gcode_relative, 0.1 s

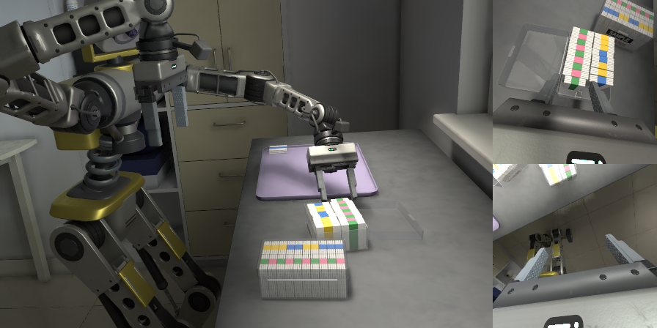R 316 -342 309, 0 0 -100, 0 -100 0, 110. L 583 -67 69, 20 -68 -71, -96 -29 0, 58. Base. Camera 664 -1103 518, -26 91 -33, 97 24 -8

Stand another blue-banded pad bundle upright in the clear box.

T2 G91 G1 X0.1 Y-0.1 Z2.7
